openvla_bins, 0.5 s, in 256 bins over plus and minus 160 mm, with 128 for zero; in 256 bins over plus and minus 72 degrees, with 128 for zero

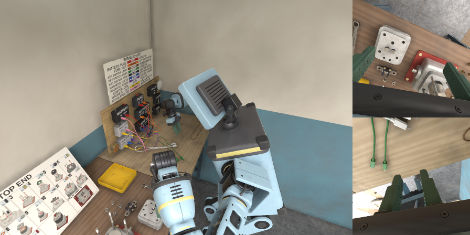R 14 98 1244, 34 90 29, 51 -43 74, 29. L -49 326 696, -4 86 52, -19 50 -84, 110. Base. Camera 870, 4 -85 -52

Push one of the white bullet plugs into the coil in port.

113 156 140 130 78 96 67 128 128 128 128 128 128 255 128 128 128
